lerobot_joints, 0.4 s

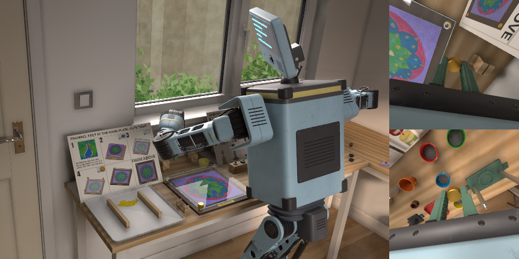R joints 58 88 -55 92 88 -78 -156, 371 -594 195, 0 0 -100, -35 -94 0, 25. L joints 69 34 -61 85 60 -94 -37, 517 227 124, 0 1 -100, 98 18 0, 25. Torso joints 485. Base. Camera -1055 1233 1051, 75 -54 -38, -55 -83 8
{"right_j1.pos": 57.7, "right_j2.pos": 87.5, "right_j3.pos": -54.9, "right_j4.pos": 91.7, "right_j5.pos": 87.5, "right_j6.pos": -77.6, "right_j7.pos": -155.9, "right_grip.pos": 23, "left_j1.pos": 69.1, "left_j2.pos": 34.0, "left_j3.pos": -61.0, "left_j4.pos": 85.4, "left_j5.pos": 60.0, "left_j6.pos": -93.8, "left_j7.pos": -36.9, "left_grip.pos": 23, "t1.pos": 485.1, "forward.pos": 0.0, "left.pos": 0.0, "turn_left.pos": 0.0}

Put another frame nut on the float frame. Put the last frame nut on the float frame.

{"right_j1.pos": 58.5, "right_j2.pos": 82.8, "right_j3.pos": -53.5, "right_j4.pos": 105.5, "right_j5.pos": 81.9, "right_j6.pos": -81.2, "right_j7.pos": -149.4, "right_grip.pos": 0, "left_j1.pos": 61.9, "left_j2.pos": 47.0, "left_j3.pos": -56.4, "left_j4.pos": 94.3, "left_j5.pos": 62.2, "left_j6.pos": -91.1, "left_j7.pos": -23.1, "left_grip.pos": 0, "t1.pos": 484.8, "forward.pos": 0.1, "left.pos": -0.1, "turn_left.pos": 0.0}
